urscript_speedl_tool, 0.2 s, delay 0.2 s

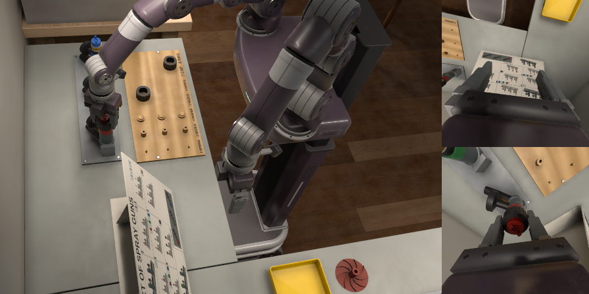R -180 1160 844, 0 100 0, 96 0 -30, 50. L 165 958 527, 0 100 0, 23 0 -97, 94. Base. Camera 1315, 12 82 56, 99 -15 0

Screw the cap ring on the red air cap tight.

speedl(in_tool([0.000, 0.000, 0.000, 0.00, 0.04, 2.01]), a=5) # right
rq_move(133) # right
speedl(in_tool([0.000, 0.000, 0.000, 0.00, 0.00, 0.00]), a=5) # left
rq_move(0) # left
set_base([0.000, 0.000, 0.00])
